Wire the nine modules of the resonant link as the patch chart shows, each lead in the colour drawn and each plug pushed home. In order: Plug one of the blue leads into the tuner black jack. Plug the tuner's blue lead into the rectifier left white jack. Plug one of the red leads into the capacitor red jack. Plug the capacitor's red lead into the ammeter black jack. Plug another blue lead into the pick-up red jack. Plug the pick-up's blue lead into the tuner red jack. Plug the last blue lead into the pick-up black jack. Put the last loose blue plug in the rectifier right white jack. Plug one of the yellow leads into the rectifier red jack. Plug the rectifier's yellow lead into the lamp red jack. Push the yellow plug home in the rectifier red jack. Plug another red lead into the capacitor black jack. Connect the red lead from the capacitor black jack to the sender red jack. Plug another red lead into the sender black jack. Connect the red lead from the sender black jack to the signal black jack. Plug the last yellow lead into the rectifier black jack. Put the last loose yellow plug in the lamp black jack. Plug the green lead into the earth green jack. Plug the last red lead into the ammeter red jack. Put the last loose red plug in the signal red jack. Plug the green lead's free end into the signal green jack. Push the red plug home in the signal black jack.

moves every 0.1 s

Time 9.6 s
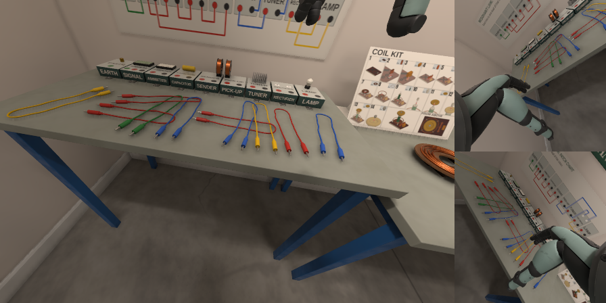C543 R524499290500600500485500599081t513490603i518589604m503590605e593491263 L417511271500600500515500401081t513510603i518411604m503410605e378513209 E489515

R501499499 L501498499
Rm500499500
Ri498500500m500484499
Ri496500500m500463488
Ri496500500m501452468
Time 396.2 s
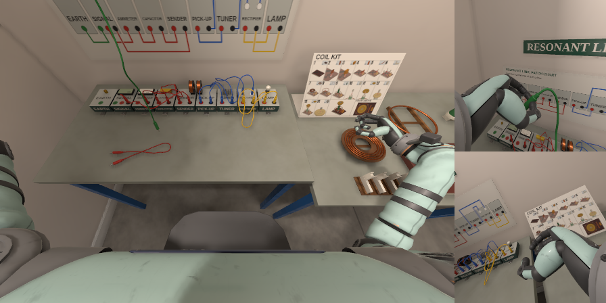C559 R605596330415534541544500590011t515523591i514556591m505536562e595617238 L426519352550559564564525427000t516470589i516453591m506462552e384562284 E500555

hold
hold
hold
hold
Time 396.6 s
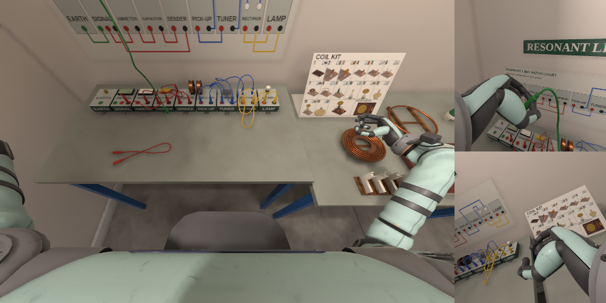C559 R605596330415534541544500590011t515523591i514556591m505536562e595617238 L426519352550559564564525427000t516470589i516453591m506462552e384562284 E500555

Lt501483492i505519483
hold
hold
hold
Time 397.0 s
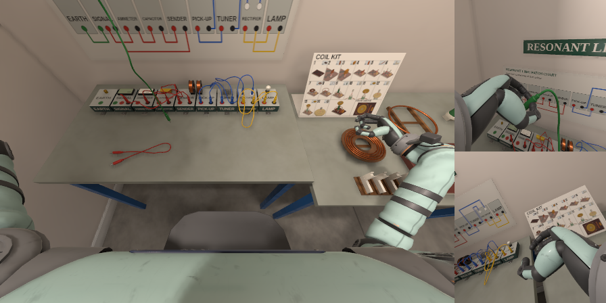C559 R605596330415534541544500590011t515523591i514556591m505536562e595617238 L426519352550559564564525427000t515470590i516454590m506462552e384562284 E500555

hold
hold
hold
hold
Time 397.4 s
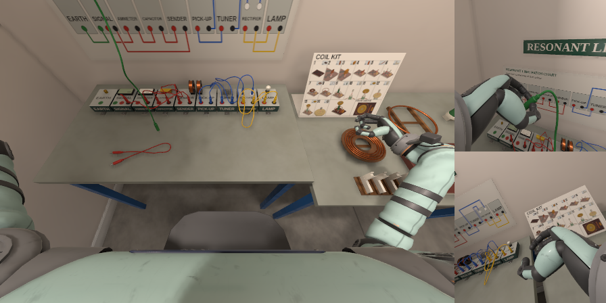C559 R605596330415534541544500590011t515523591i514556591m505536562e595617238 L426519352550559564564525427000t515471590i516454590m506462552e384562284 E500555

Lt502481490i504518485
hold
hold
hold
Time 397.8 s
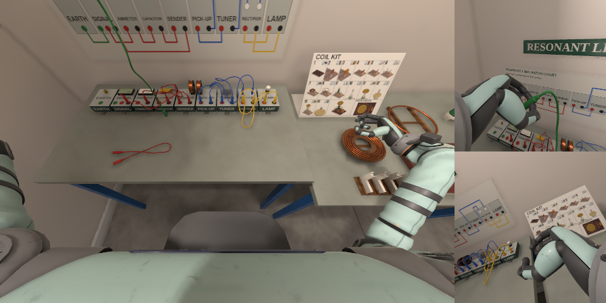C559 R605596330415534541544500590011t515523591i514556591m505536562e595617238 L426519352550559564564525427000t514471590i516454590m506462552e384562284 E500555

hold
hold
hold
hold
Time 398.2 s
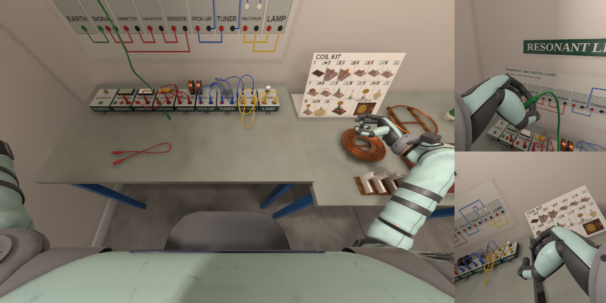C559 R605596330415534541544500590011t515523591i514556591m505536562e595617238 L426519352550559564564525427000t514471590i516454590m506462552e384562284 E500555

hold
hold
hold
hold
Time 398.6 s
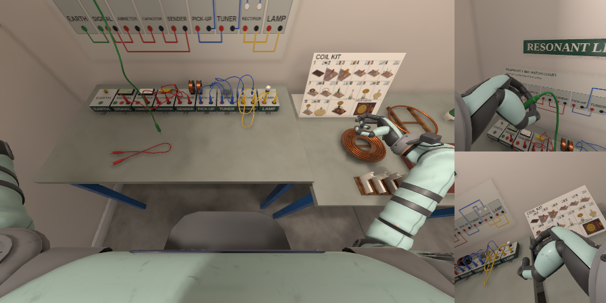C559 R605596330415534541544500590011t515523591i514556591m505536562e595617238 L426519352550559564564525427000t514471590i516454590m506462552e384562284 E500555

hold
hold
hold
Lt504481489
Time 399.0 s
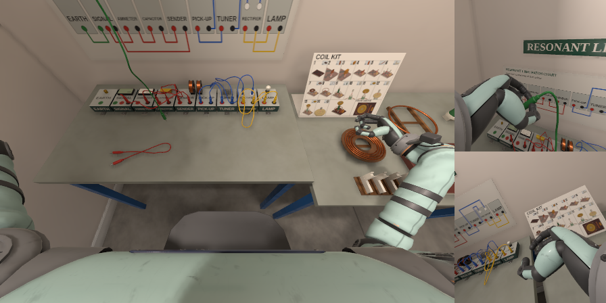C559 R605596330415534541544500590011t515523591i514556591m505536562e595617238 L426519352550559564564525427000t514471590i516454590m506462552e384562284 E500555

hold
hold
hold
hold
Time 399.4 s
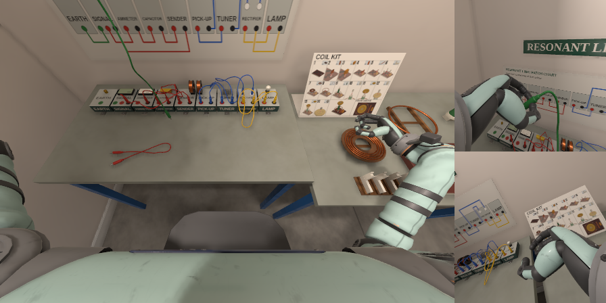C559 R605596330415534541544500590011t515523591i514556591m505536562e595617238 L426519352550559564564525427000t515471590i516454590m506462552e384562284 E500555

hold
hold
hold
hold
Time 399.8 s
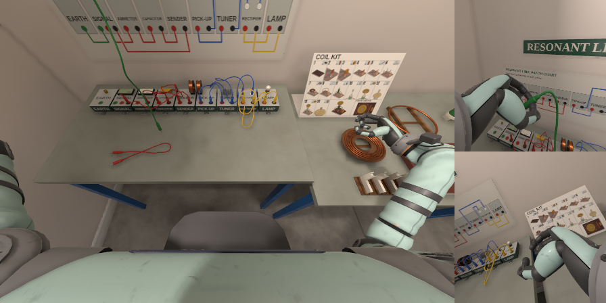C559 R605596330415534541544500590011t515523591i514556591m505536562e595617238 L426519352550559564564525427000t515471590i516454590m506462552e384562284 E500555

hold
hold
hold
Li504518486
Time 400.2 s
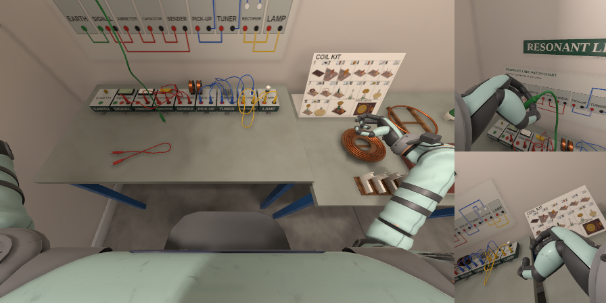C559 R605596330415534541544500590011t515523591i514556591m505536562e595617238 L426519352550559564564525427000t515471590i516454590m506462552e384562284 E500555

hold
hold
hold
hold
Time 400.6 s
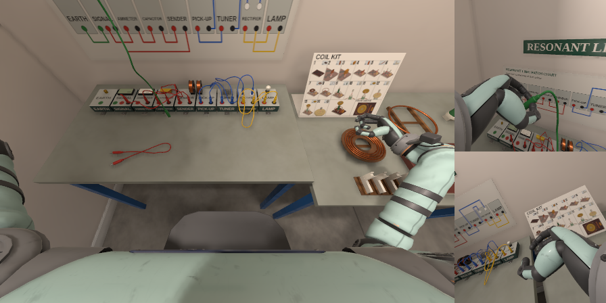C559 R605596330415534541544500590011t515523591i514556591m505536562e595617238 L426519352550559564564525427000t515471590i516454590m506462552e384562284 E500555

hold
hold
hold
hold
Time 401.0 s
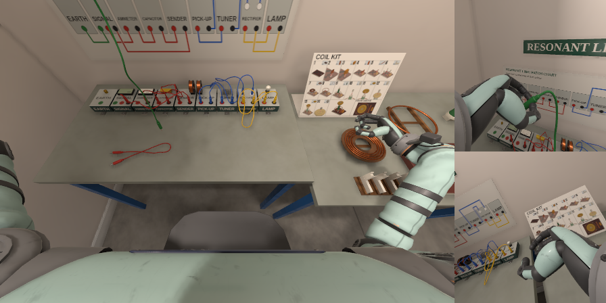C559 R605596330415534541544500590011t515523591i514556591m505536562e595617238 L426519352550559564564525427000t515471590i516454590m506462552e384562284 E500555

hold
hold
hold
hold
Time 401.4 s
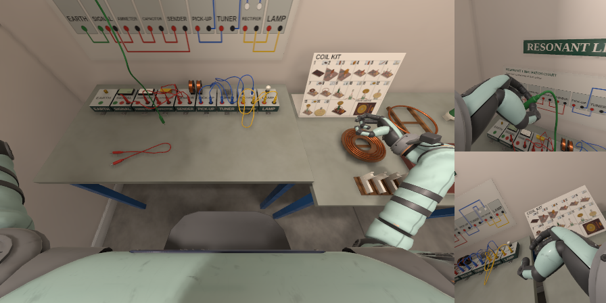C559 R605596330415534541544500590011t515523591i514556591m505536562e595617238 L426519352550559564564525427000t515471590i516454590m506462552e384562284 E500555

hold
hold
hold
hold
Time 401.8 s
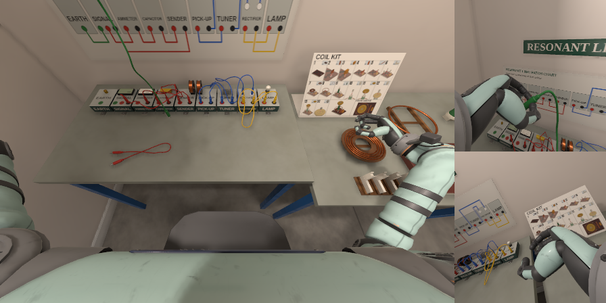C559 R605596330415534541544500590011t515523591i514556591m505536562e595617238 L426519352550559564564525427000t515471590i516454590m506462552e384562284 E500555

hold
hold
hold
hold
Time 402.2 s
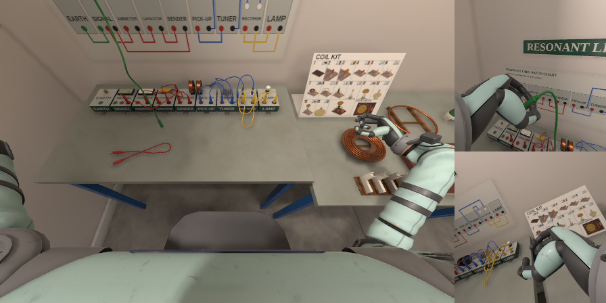C559 R605596330415534541544500590011t515523591i514556591m505536562e595617238 L426519352550559564564525427000t515471590i516454590m506462552e384562284 E500555

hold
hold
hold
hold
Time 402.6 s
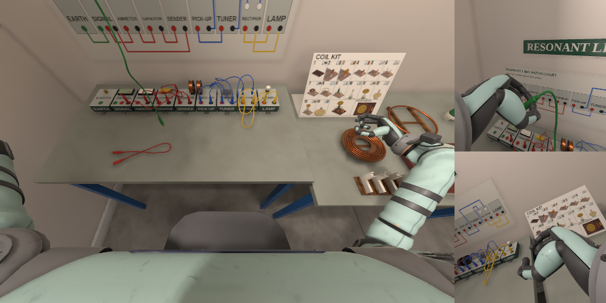C559 R605596330415534541544500590011t515523591i514556591m505536562e595617238 L426519352550559564564525427000t515471590i516454590m506462552e384562284 E500555

Lt504480488i504517487
hold
hold
hold
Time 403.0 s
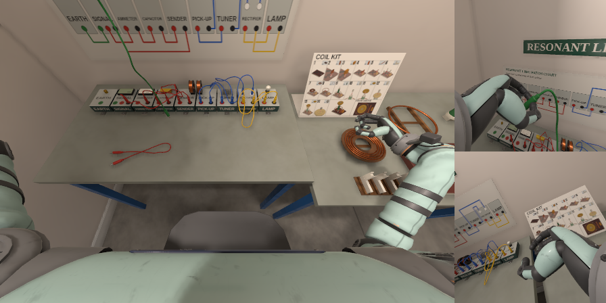C559 R605596330415534541544500590011t515523591i514556591m505536562e595617238 L426519352550559564564525427000t516470590i516453590m506462552e384562284 E500555

hold
hold
hold
hold
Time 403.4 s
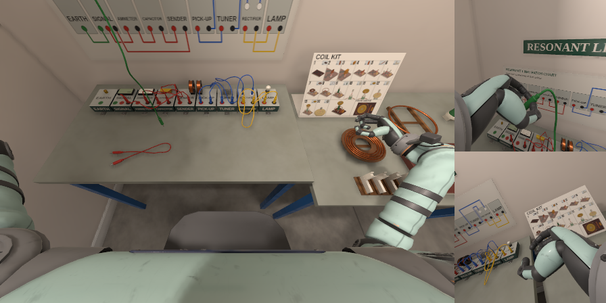C559 R605596330415534541544500590011t515523591i514556591m505536562e595617238 L426519352550559564564525427000t516470590i516453590m506462552e384562284 E500555

hold
hold
hold
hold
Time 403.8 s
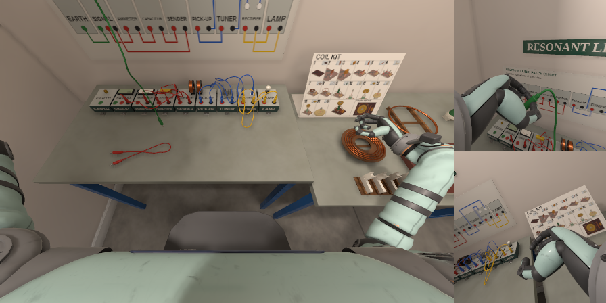C559 R605596330415534541544500590011t515523591i514556591m505536562e595617238 L426519352550559564564525427000t516470590i516453590m506462552e384562284 E500555

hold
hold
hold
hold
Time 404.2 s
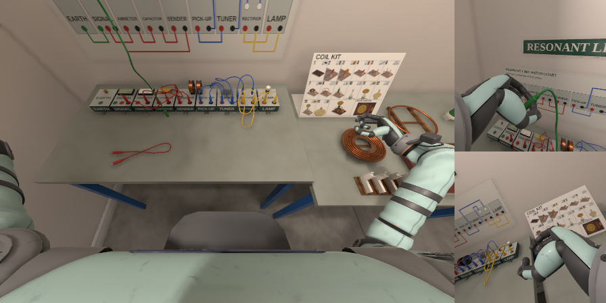C559 R605596330415534541544500590011t515523591i514556591m505536562e595617238 L426519352550559564564525427000t516470590i516453590m506462552e384562284 E500555

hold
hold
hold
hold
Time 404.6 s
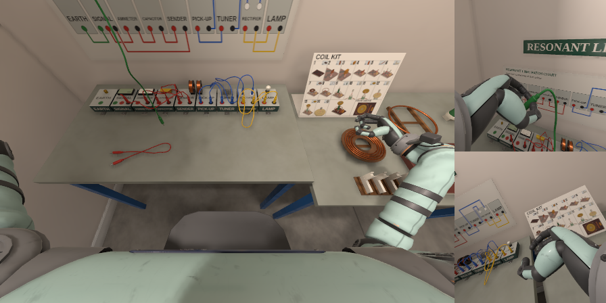C559 R605596330415534541544500590011t515523591i514556591m505536562e595617238 L426519352550559564564525427000t516470590i516453590m506462552e384562284 E500555

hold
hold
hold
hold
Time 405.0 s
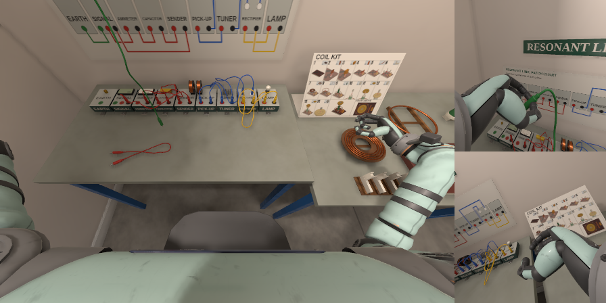C559 R605596330415534541544500590011t515523591i514556591m505536562e595617238 L426519352550559564564525427000t516470590i516453590m506462552e384562284 E500555

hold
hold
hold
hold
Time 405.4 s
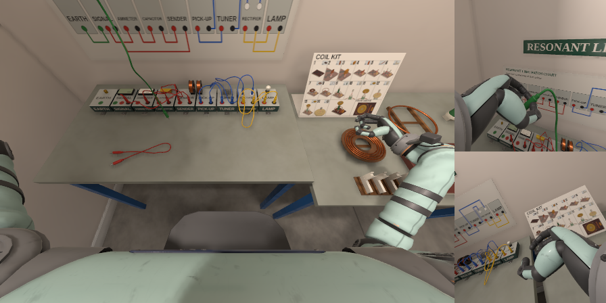C559 R605596330415534541544500590011t515523591i514556591m505536562e595617238 L426519352550559564564525427000t516470590i516453590m506462552e384562284 E500555

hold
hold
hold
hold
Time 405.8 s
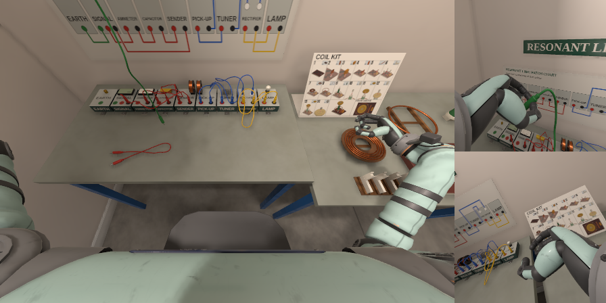C559 R605596330415534541544500590011t515523591i514556591m505536562e595617238 L426519352550559564564525427000t516470590i516453590m506462552e384562284 E500555

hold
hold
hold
Lt502481488i504518488
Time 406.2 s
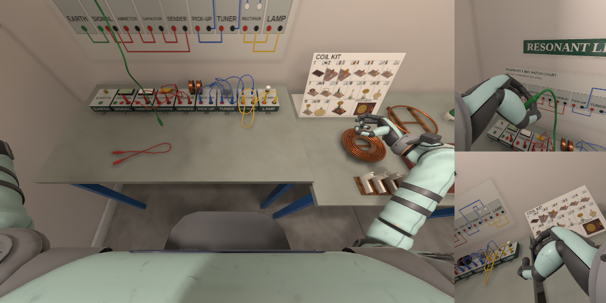C559 R605596330415534541544500590011t515523591i514556591m505536562e595617238 L426519352550559564564525427000t516470590i516453590m506462552e384562284 E500555

hold
hold
hold
Li504518486
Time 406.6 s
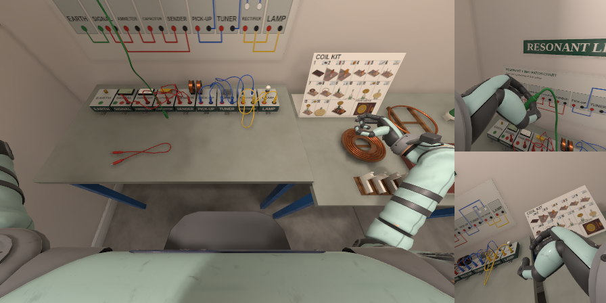C559 R605596330415534541544500590011t515523591i514556591m505536562e595617238 L426519352550559564564525427000t516470589i515453591m506462552e384562284 E500555

hold
hold
Lt501482490i504519485
hold
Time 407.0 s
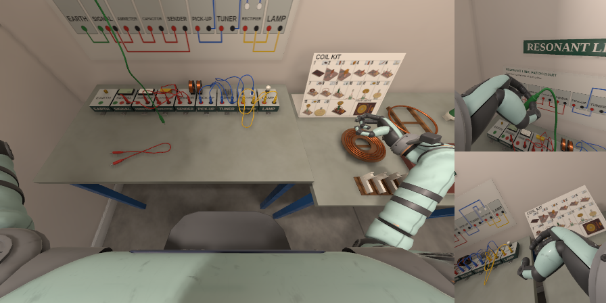C559 R605596330415534541544500590011t515523591i514556591m505536562e595617238 L426519352550559564564525427000t516469589i516453591m506462552e384562284 E500555

L499499497
L494499493501498500500
L487499488502496499500
L478499481503494499500e491510484
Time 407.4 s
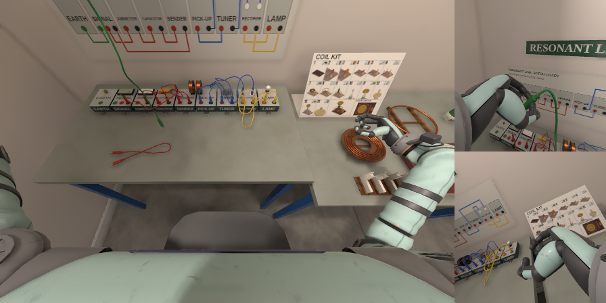C559 R605596330415534541543500590011t515523591i514556591m505536562e595617238 L423519349548557566566526429000t515469589i516453592m506462552e382563281 E500555

L470499475505492499500e490514479
L465500471506490499500e489517475
L463501469506489499500e492518475
L463501469505489499500e495519477
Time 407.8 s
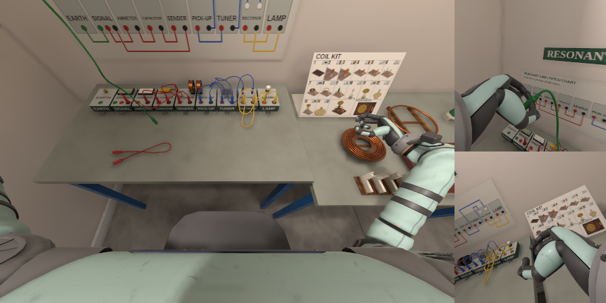C559 R605596330415534541543500590011t515523591i514556591m505536562e595617238 L408519338539550577575530442000t515469589i516453592m506462552e378570271 E500555

L463500470505489499500e497519479
L463500470505489499500i505519484e500520482
L463501470506489499500e503521484
L463501470506489499500e504521486
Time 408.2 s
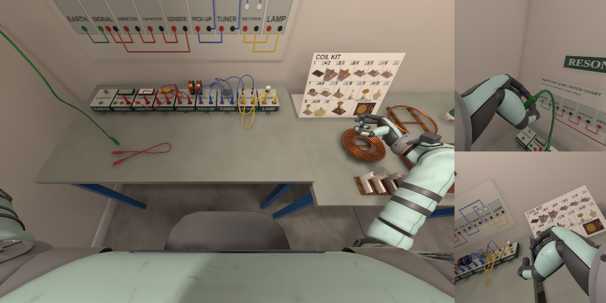C559 R605596330415534541543500590011t515523591i514556591m505536562e595617239 L391520326527542586584533457000t515469589i515453591m506462552e378579263 E500555

L463501469505488498500e505519489
L463501469505488498500
L463500470506489499500
L466500472506490499500
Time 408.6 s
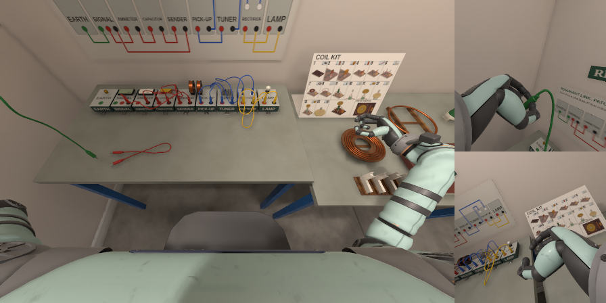C559 R605596330415534541543500590011t515523591i514556591m505536562e595617239 L374520313514534593591534475000t515469589i515453591m506462552e380587259 E500555

L470501476504490499500
L479500483503493499500e505507501
L487499489502496500500e504505503
L495499495501498500500
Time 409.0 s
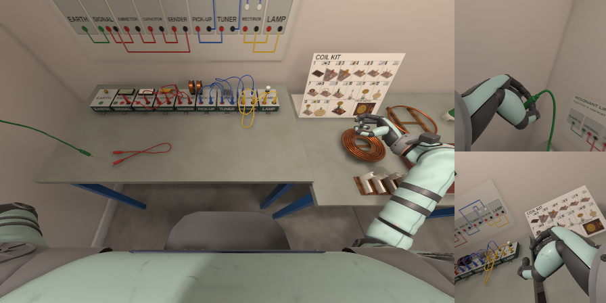C559 R605596331415534541544500590011t515523591i514556591m505536562e595617239 L363521306504529596593534485000t515469589i515453591m506462552e382591258 E500555

L499499498
hold
hold
Lt503483491i505519483
